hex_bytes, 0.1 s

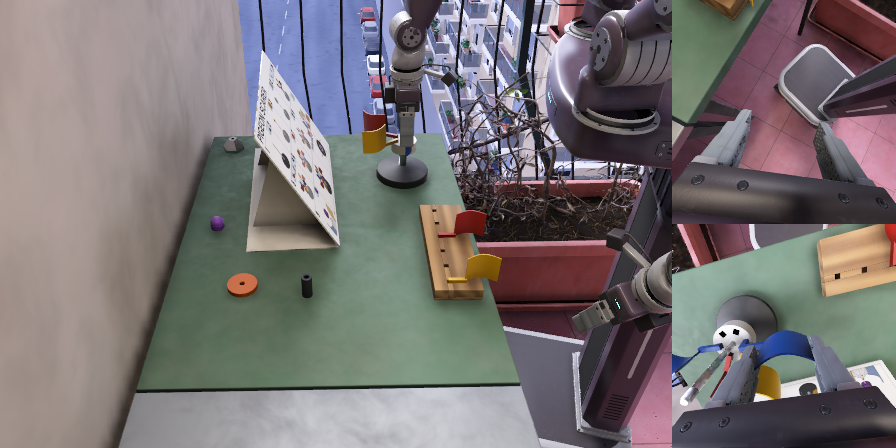R 145 626 1141, 4 100 -1, -5 -1 -100, 59. L 421 698 661, -17 87 45, 94 0 34, 74. Base. Camera 781, -1 61 79, 100 1 0

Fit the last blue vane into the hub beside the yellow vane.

7FD7FE83F800800800694800800800800800800378800800800
